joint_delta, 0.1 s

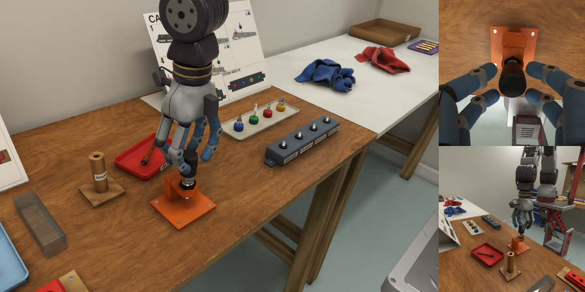R joints -23 37 116 0 26 108, 645 193 136, 1 1 -100, 9 -100 -1, 32, tips 18 -24 147, 18 24 147, -18 24 147, -18 -24 147. Torso joints 554. Camera 272 513 500, 56 -60 -57, -69 -72 8

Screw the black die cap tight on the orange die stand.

R500461527499493491518t500489500i500510500m500511500r500489500
